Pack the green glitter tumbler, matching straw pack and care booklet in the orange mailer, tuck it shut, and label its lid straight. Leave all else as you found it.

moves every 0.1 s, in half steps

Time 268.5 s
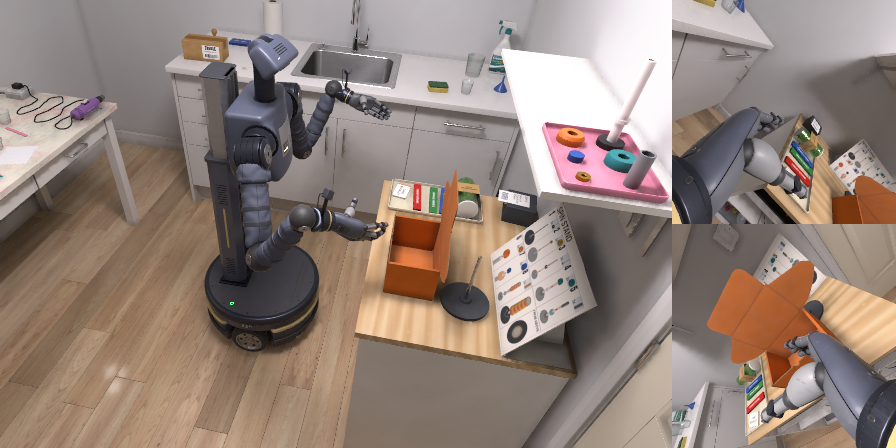C540 R539711514557515581574534442096t515488623i521606624m504606625r487607622l472604602e456763516 L558713683546518413415481451096t515512623i521394624m504394625r487393622l472396602e479773705

hold
B500500498
B500500494
B500500487
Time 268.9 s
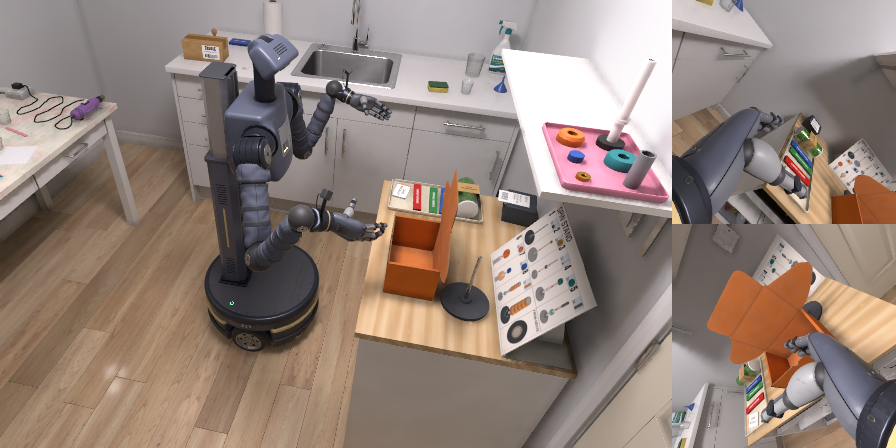C540 R538711513557515580573534441096t515488623i521606624m504606625r487607622l472604602e456763516 L558713682545518413414481452096t515512623i521394624m504394625r487393622l472396602e480773705

B500500480
B500500474
R498500498 L500500498 B500500469
B500500464
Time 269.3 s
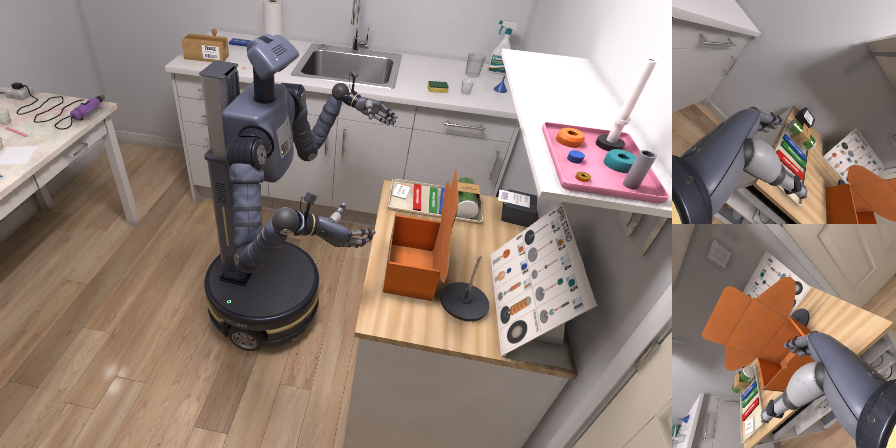C540 R528711504564515575568534435096t515488623i521606624m504606625r487607622l472604602e447763515 L563713672538518409411481459096t515512623i521394624m504394625r487393622l472396602e486773701

B500500458
B500500452
B500500447
L500500498 B500500443
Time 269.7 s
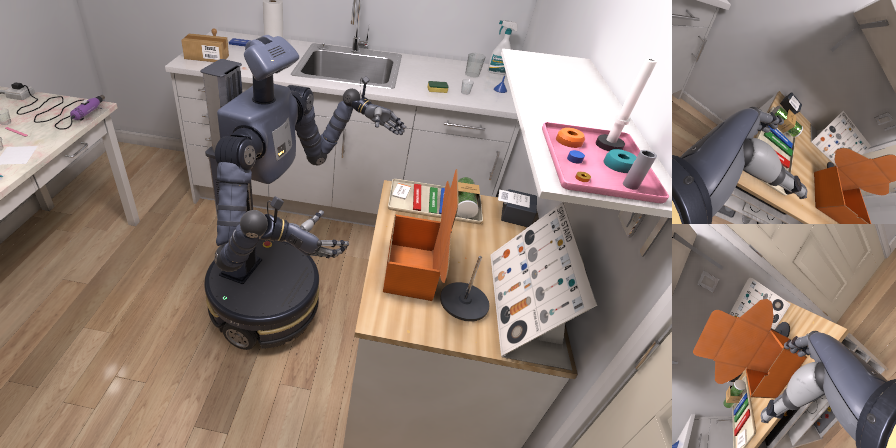C540 R509711492575515565558534426096t515488623i521606624m504606625r487607622l472604602e432763515 L569713652523518404406481473096t515512623i521394624m504394625r487393622l472396602e497773694

R498500500 B500500439
B500500434
B500500430
B500500427
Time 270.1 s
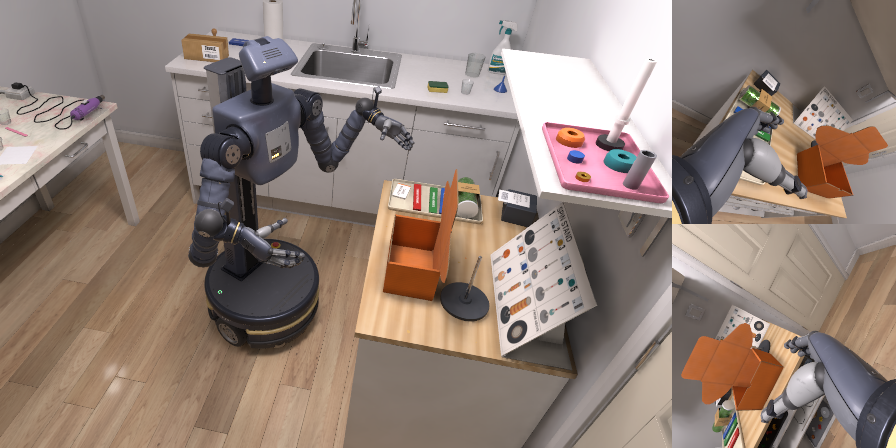C540 R480711481587515548541534415096t515488623i521606624m504606625r487607622l472604602e410763518 L572713624503518402402481494096t515512623i521394624m504394625r487393622l472396602e510773681

B500500425
B500500422
B500500420
R498500500 B500500418
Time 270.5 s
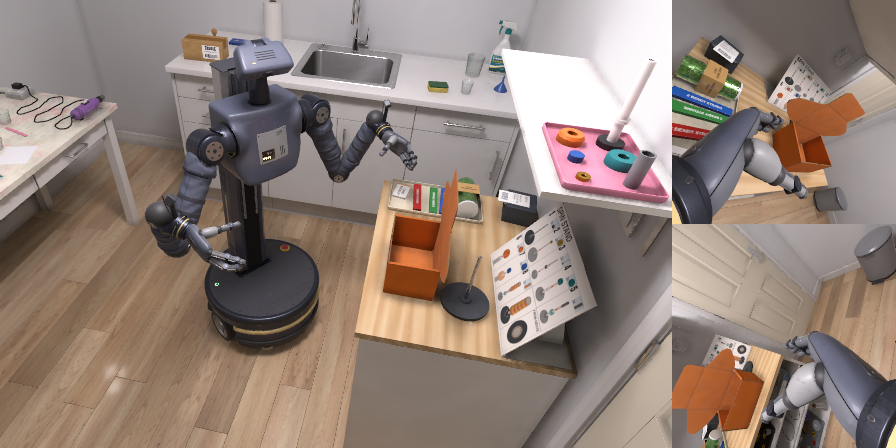C540 R444711475596515526519534408096t515488623i521606624m504606625r487607622l472604602e386763528 L568713592479518404403481517096t515512623i521394624m504394625r487393622l472396602e522773662

B500500417
B500500416
L500500500 B500500416
B500500417
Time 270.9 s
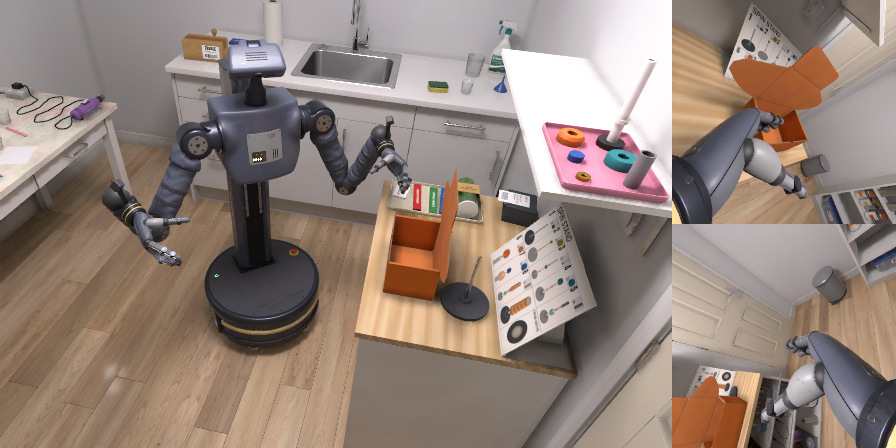C540 R406711479599515500495534406096t515488623i521606624m504606625r487607622l472604602e363763545 L556713560455518412411481542096t515512623i521394624m504394625r487393622l472396602e529773640

B500500418
L500498500 B500500419
B500500420
B500500422
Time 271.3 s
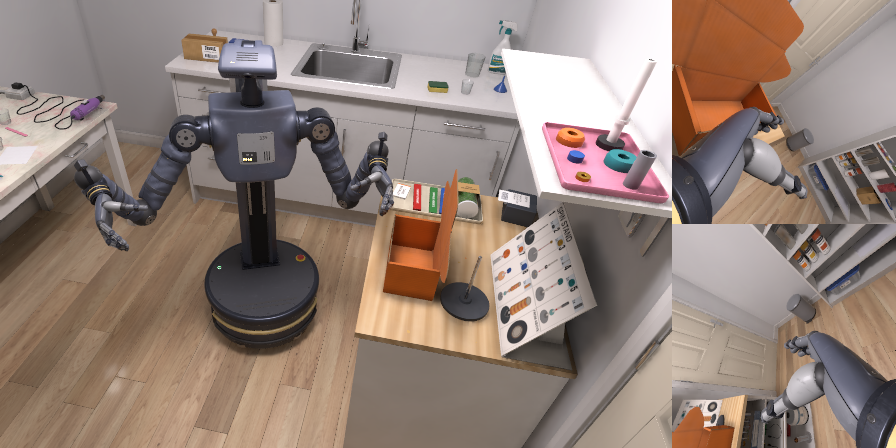C540 R371711492596515476472534410096t515488623i521606624m504606625r487607622l472604602e346763567 L537713533435518426424481562096t515512623i521394624m504394625r487393622l472396602e530773617

B500500425
B500500428
B500500432
B500500436
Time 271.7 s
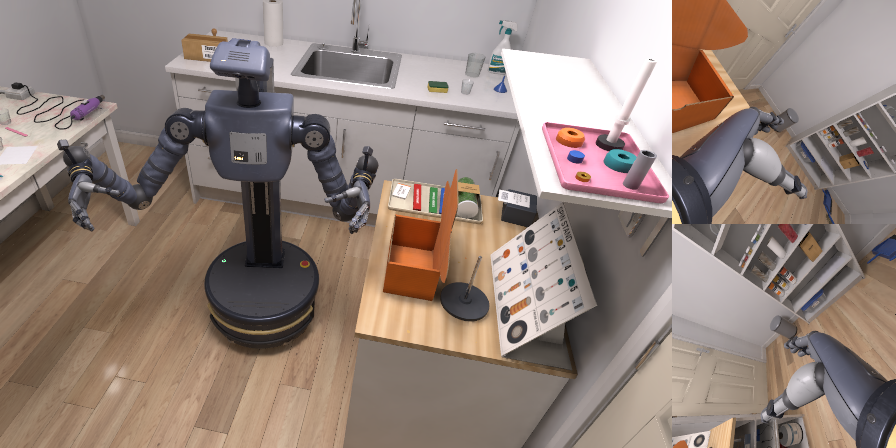C540 R344711509588515455453534419096t515488623i521606624m504606625r487607622l472604602e336763589 L515713514420518442440481577096t515512623i521394624m504394625r487393622l472396602e527773596

B500500440
B500500444
R502500498 L502500502 B500500449
B500500455
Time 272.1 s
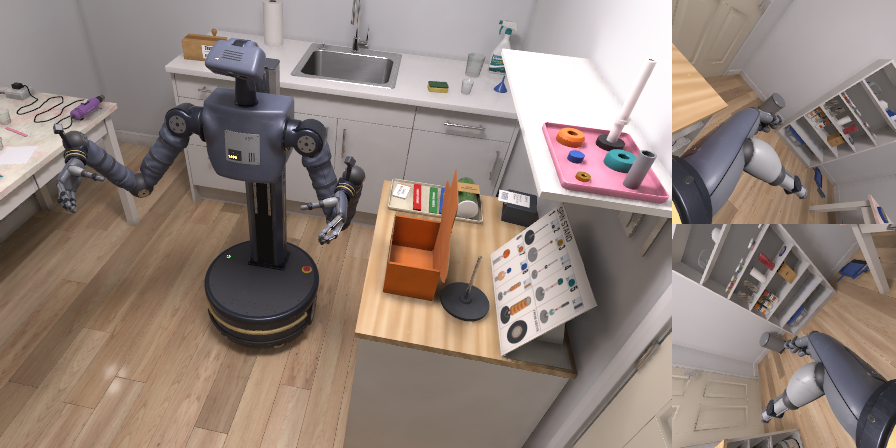C540 R327711527579515441440534428096t515488623i521606624m504606625r487607622l472604602e332763607 L496713503412518456453481586096t515512623i521394624m504394625r487393622l472396602e521773582

B500500460
B500500466
B500500471
B500500477
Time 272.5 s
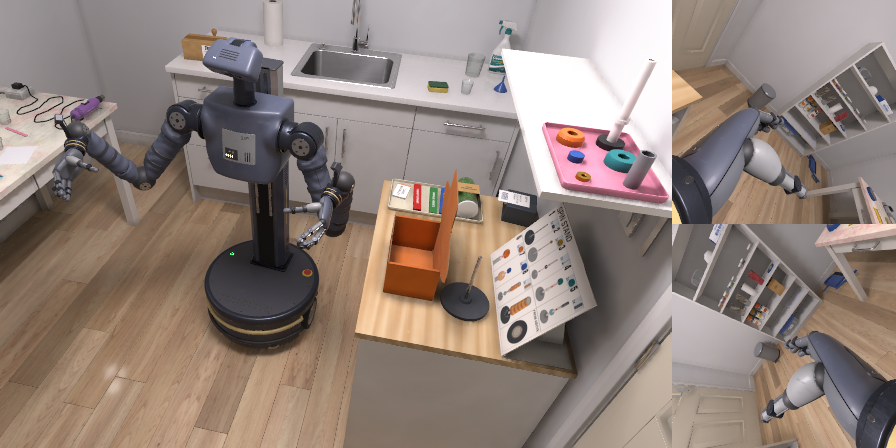C540 R317711539573515433433534434096t515488623i521606624m504606625r487607622l472604602e331763619 L483713498408518466462481591096t515512623i521394624m504394625r487393622l472396602e516773573

L502500500 B500500483
R502498498 B500500490
hold
B506500500
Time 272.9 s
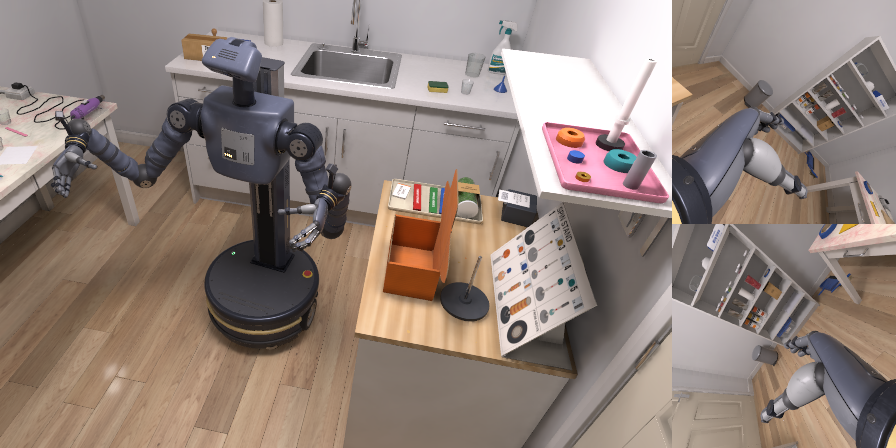C540 R315711542571515431431534436096t515488623i521606624m504606625r487607622l472604602e330763623 L480713496407518468465481592096t515512623i521394624m504394625r487393622l472396602e514773570

B517500501
L500502496 B529500501
B540500501
B549500501
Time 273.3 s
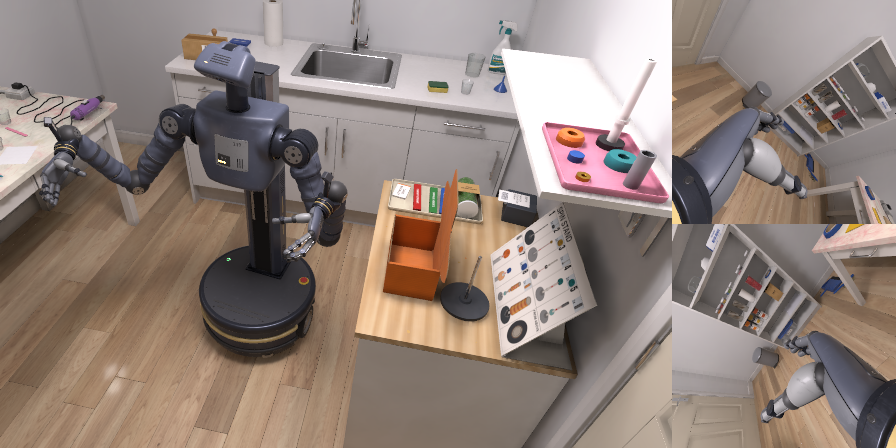C540 R311711528571515432431534436096t515488623i521606624m504606625r487607622l472604602e327763612 L476713483407518468465481592096t515512623i521394624m504394625r487393622l472396602e510773559

B556500501
B560500501
B562500501
B562500501
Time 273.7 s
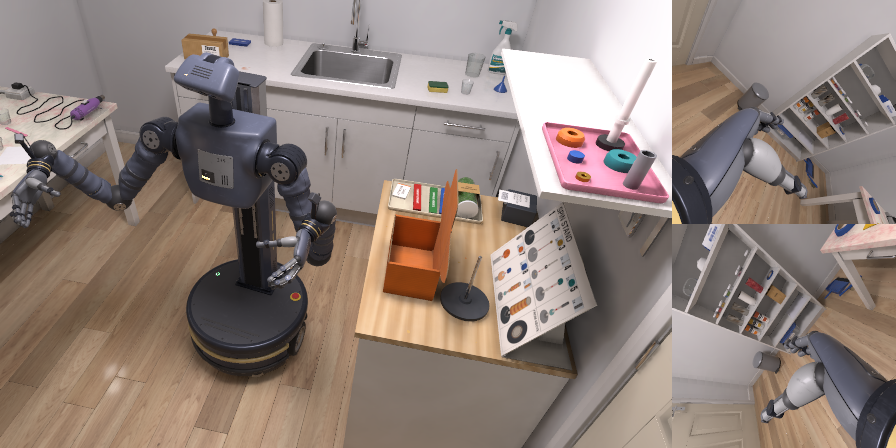C540 R304711505572515432432534436096t515488623i521606624m504606625r487607622l472604602e319763586 L469713461407518468464481591096t515512623i521394624m504394625r487393622l472396602e502773535

B558500501
B552500501
B543500501
B533500501
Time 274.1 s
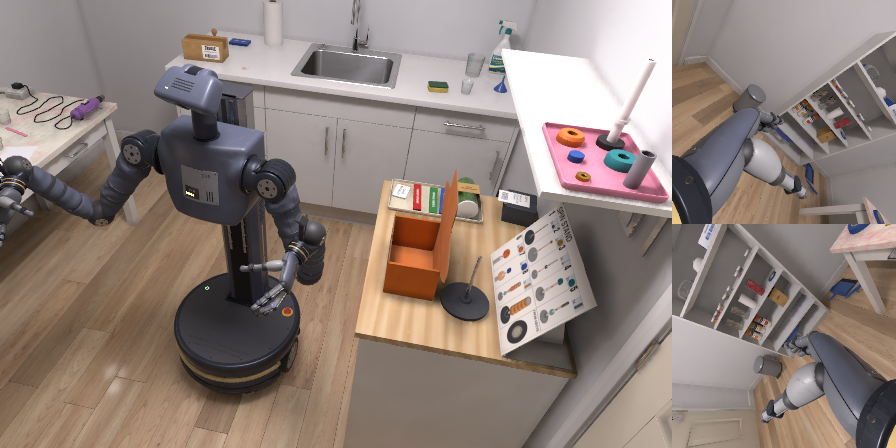C540 R296711480572515432432534435096t515488623i521606624m504606625r487607622l472604602e311763564 L461713436407518467464481591096t515512623i521394624m504394625r487393622l472396602e495773513

B521500500
B509500500
B501500503
B499500508
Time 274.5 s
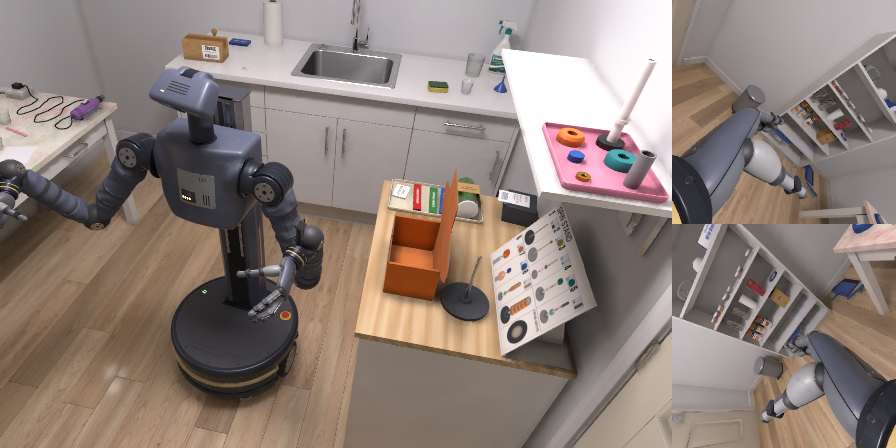C540 R296711477572515433432534435096t515488623i521606624m504606625r487607622l472604602e310763558 L461713434407518467464481591096t515512623i521394624m504394625r487393622l472396602e494773508

B500500515
B500500522
R502502496 B500500529
L502500502 B500500535
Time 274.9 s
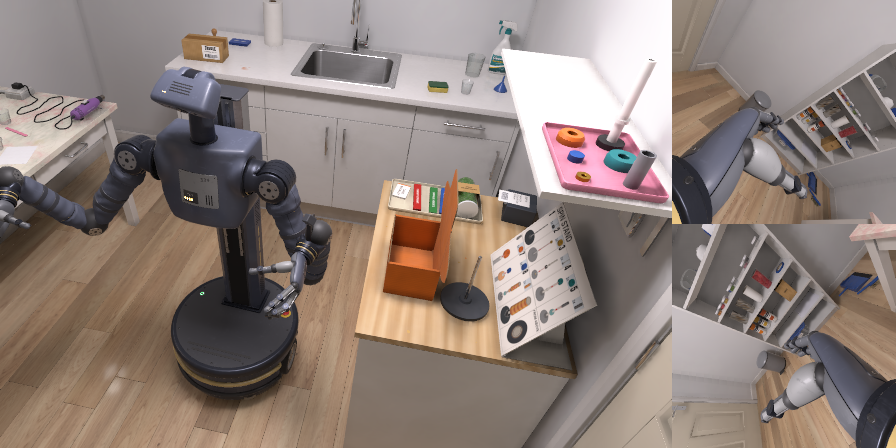C540 R302711467577515438437534430096t515488623i521606624m504606625r487607622l472604602e310763551 L470713437410518460457481588096t515512623i521394624m504394625r487393622l472396602e497773513

B500500541
B500500546
B500500551
L502500502 B500500557
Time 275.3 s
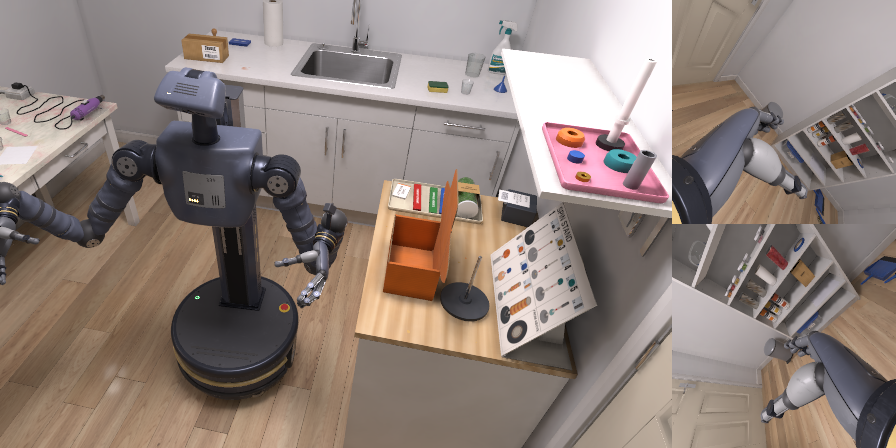C540 R317711451585515450448534422096t515488623i521606624m504606625r487607622l472604602e312763536 L488713446417518447444481581096t515512623i521394624m504394625r487393622l472396602e503773524

B500500562
R502500498 B500500566
B500500569
B500500572
